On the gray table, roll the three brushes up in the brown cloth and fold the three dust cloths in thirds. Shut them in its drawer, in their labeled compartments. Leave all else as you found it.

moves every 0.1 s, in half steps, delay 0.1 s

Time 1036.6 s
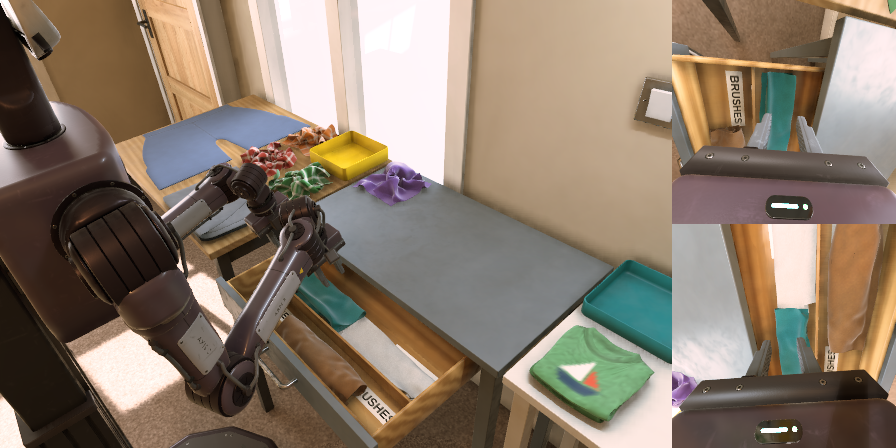C537 R481692456523596517423529443036e437663366 L451692492523596517576472558036e370663446

R498482509502500497500
L500496500501500498500
R500500497500500500500
hold
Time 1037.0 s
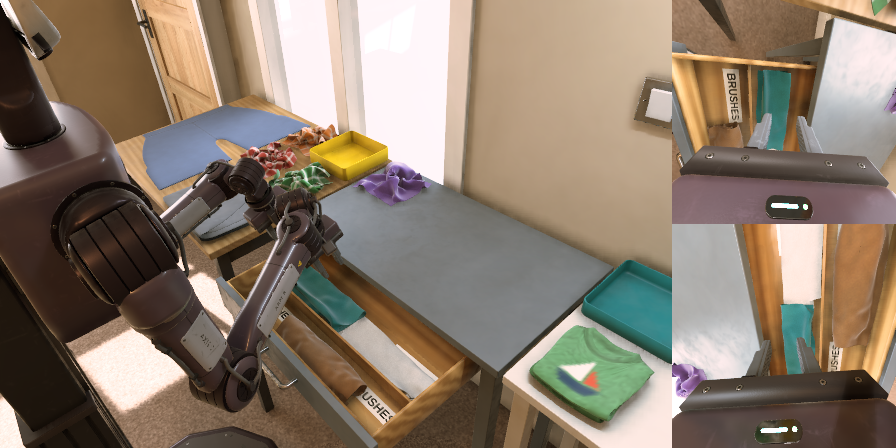C537 R481689458525595519424531443036e439662368 L452689492525595518576469558036e371663444

hold
R498498499
hold
B505499503
B513497509
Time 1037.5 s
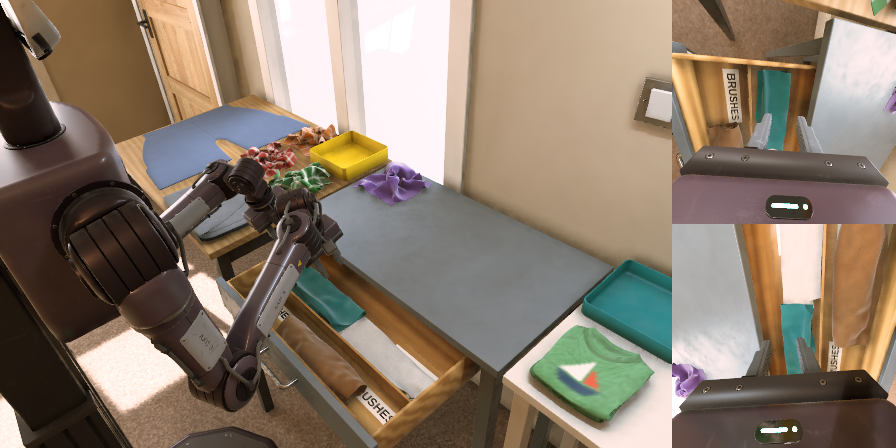C537 R481689458525595519424531443036e439662369 L451689492525595519575469558036e371663444

B522495516
B531494521
B538492525
B544491530
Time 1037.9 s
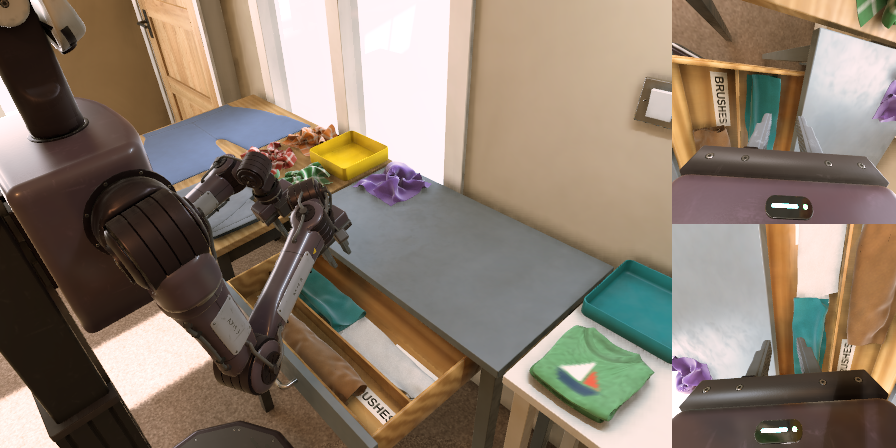C537 R487689468524595520427531439036e448662375 L456689501524595520572469562036e376663448

B548491533
B551491535
B552490536
B551490535
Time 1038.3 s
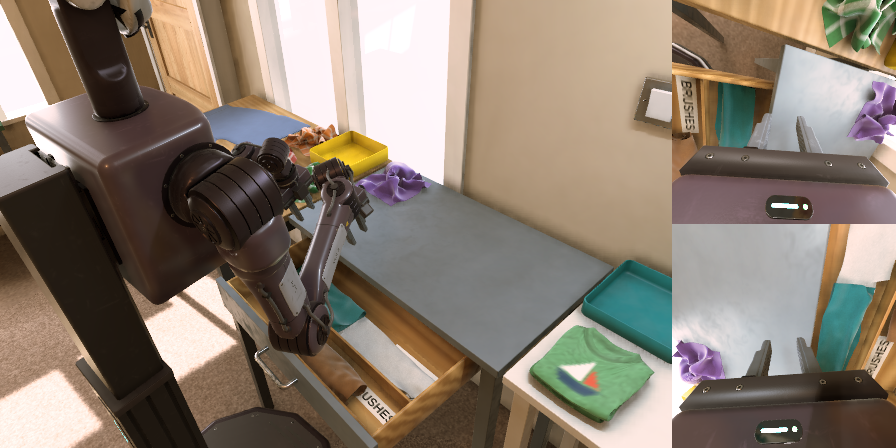C537 R498689489521595522434531432036e468662392 L464689518522595522566469569036e390663457

B549490534
B545491531
B540492527
B533494522
